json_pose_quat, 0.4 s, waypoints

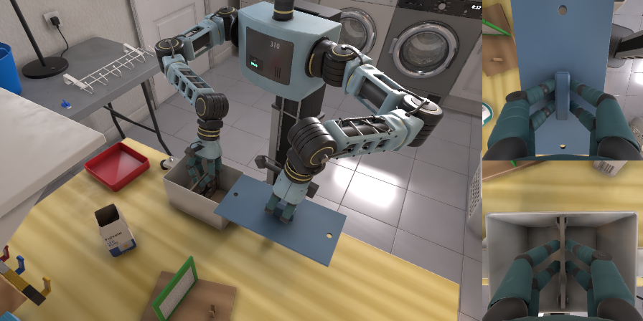R 504 106 114, 33 9 -94, 26 -96 0, 4, tips 19 -10 132, 19 10 132, -19 10 132, -19 -10 132. L 480 372 196, 5 -17 -98, -97 -26 0, 14, tips 19 14 130, 19 -15 131, -19 -15 131, -19 15 130. Base. Camera 840 606 756, -51 -51 -69, -71 71 -1
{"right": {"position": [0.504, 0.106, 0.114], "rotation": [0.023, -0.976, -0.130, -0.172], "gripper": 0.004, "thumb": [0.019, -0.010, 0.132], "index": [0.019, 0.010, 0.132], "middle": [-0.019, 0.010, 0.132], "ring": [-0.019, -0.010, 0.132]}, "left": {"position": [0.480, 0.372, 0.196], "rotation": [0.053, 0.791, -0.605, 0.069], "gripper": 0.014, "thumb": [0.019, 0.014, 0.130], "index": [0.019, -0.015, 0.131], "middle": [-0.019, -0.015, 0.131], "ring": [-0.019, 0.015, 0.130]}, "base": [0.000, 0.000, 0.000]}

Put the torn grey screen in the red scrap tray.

{"right": {"position": [0.504, 0.106, 0.119], "gripper": 0.000, "thumb": [0.019, 0.004, 0.125], "index": [0.019, -0.011, 0.121], "middle": [-0.019, -0.008, 0.122], "ring": [-0.019, 0.010, 0.121]}, "left": {"position": [0.480, 0.372, 0.197], "gripper": 0.000, "thumb": [0.019, -0.004, 0.122], "index": [0.019, 0.015, 0.114], "middle": [-0.019, 0.015, 0.113], "ring": [-0.019, -0.014, 0.114]}}
